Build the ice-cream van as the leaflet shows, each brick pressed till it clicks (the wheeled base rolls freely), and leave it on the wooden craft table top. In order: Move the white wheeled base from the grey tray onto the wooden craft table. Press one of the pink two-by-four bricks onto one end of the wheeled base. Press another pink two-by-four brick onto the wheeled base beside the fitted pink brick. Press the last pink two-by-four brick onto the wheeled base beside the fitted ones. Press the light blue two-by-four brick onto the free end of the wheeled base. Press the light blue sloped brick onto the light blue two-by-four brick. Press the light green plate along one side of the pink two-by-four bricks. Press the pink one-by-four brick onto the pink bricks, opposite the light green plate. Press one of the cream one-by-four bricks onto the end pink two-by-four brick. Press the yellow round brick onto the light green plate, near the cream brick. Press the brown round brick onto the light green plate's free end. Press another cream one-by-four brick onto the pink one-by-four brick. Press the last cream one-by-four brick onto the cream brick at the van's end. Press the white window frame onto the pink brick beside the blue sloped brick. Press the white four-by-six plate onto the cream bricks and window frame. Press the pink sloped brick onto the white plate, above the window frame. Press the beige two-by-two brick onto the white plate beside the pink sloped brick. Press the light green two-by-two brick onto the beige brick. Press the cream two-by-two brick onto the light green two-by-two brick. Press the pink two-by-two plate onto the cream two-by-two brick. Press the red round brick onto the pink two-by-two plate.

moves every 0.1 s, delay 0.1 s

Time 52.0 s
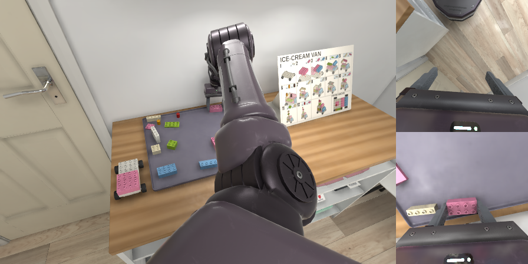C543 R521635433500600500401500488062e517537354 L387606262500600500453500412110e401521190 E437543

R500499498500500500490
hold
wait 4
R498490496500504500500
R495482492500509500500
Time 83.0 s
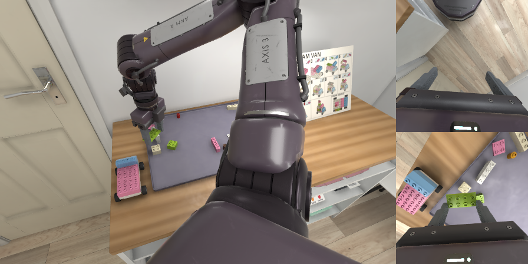C543 R461613362500600500540500592063e527511341 L387606262500600500453500412110e401521190 E437543

R495498471500482500500
R494499471500482500500
R494499472500482500500
R495501472499482500500e493500500
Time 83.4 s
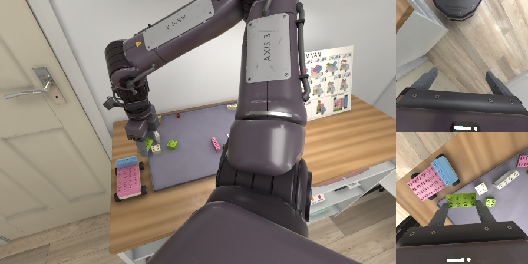C543 R458612350500600501513499599063e526508339 L387606262500600500453500412110e401521190 E437543

R495502472499482500500e494507505
R495504472500482500500e491505504
R495507473500483500500e487501502
R496510479500486500500e487504504
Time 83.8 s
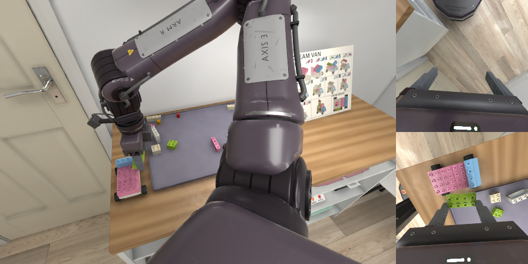C543 R456614338501600500484500599063e523509340 L387606262500600500453500412110e401521190 E437543

R498510486500489500500e490509507
R500506492499494500500e495507506
R500501497500498501500
hold
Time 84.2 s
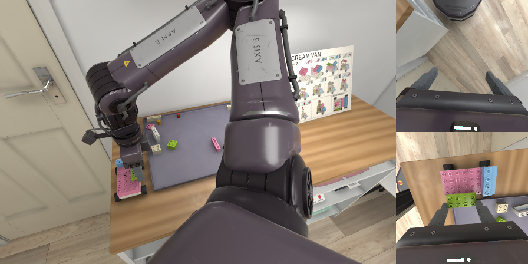C543 R455618333501600500471501596063e520511342 L387606262500600500453500412110e401521190 E437543

R501499499500500500500
hold
R500501499
R500507500
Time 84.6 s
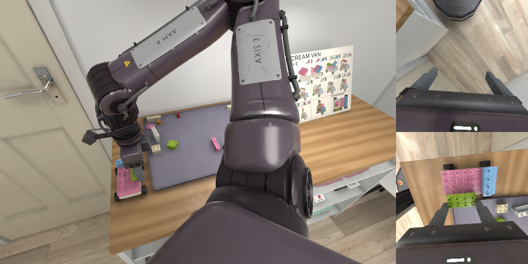C543 R455618333500600500471500596063e520511342 L387606262500600500453500412110e401521190 E437543

R500512502500501500500
R501511501
R501507499
R501504499
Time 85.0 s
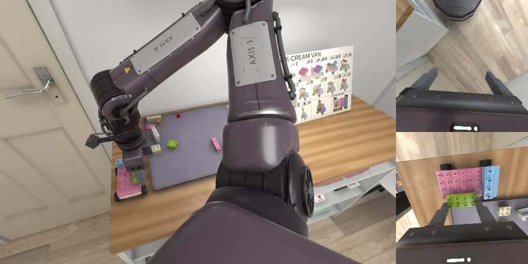C543 R455623333500600499472501596063e518513343 L387606262500600500453500412110e401521190 E437543

R501502499
R500502498
R500502499
hold
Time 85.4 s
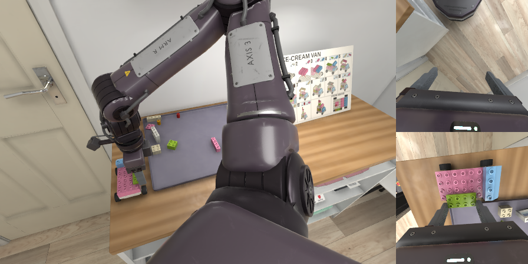C543 R454624333500600500472501596063e517514343 L387606262500600500453500412110e401521190 E437543

hold
R501500499501500500510
hold
hold
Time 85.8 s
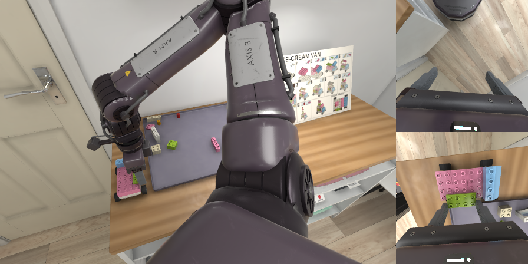C543 R454624333500600500472500596063e517514344 L387606262500600500453500412110e401521190 E437543

hold
hold
R500500499500500500500
R500497498
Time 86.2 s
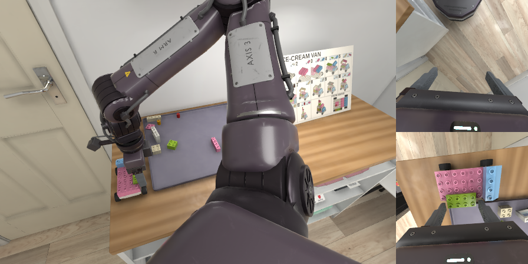C543 R455624333500600500472500596073e517514343 L387606262500600500453500412110e401521190 E437543

R501488498
R500481498
R491486496
R484494495e482501500
